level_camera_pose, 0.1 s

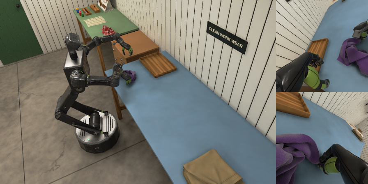R -228 1398 1698, 0 100 0, 89 0 -45, 0, tips 15 39 125, 22 50 126, 3 49 125, -13 47 122, -28 49 110. L -231 1238 1989, 0 100 1, -92 0 38, 55, tips 15 -12 124, 21 -81 125, 4 -82 125, -13 -82 122, -28 -83 109. Base. Camera 1419, -6 67 74, 100 9 0
R443849675500600500589500455000t500500500i500500500m500500500r500500500l500500500 L442810747500600501408500538055t500500500i500500500m500500500r500500500l500500500 B500500500

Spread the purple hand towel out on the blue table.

R444848674501600500593499464000t503532484i497481491m502491495 L444810746500600500406500534045t500494500i500505500m500505500r500505500l500505500
